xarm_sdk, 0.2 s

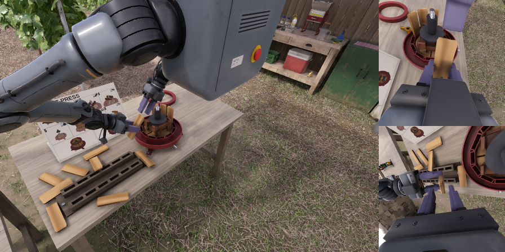R 332 33 1055, 5 58 -81, -7 -81 -59, 34. L 338 93 983, -7 -81 -59, -100 9 0, 39. Base. Camera -317 477 1610, 49 -60 -63, -73 -68 8
right.set_servo_cartesian([332.0, 33.3, 1054.9, -144.2, 0.1, -5.1])
right.set_gripper_position(308)
left.set_servo_cartesian([338.0, 92.7, 983.0, -179.8, -54.1, -95.4])
left.set_gripper_position(351)
base.move(0.0, 0.0, 0.0)

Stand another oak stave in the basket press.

right.set_servo_cartesian([330.4, 43.3, 1041.9, -143.9, -0.4, -5.1])
left.set_servo_cartesian([337.9, 92.6, 983.1, -179.9, -54.1, -95.3])
left.set_gripper_position(261)
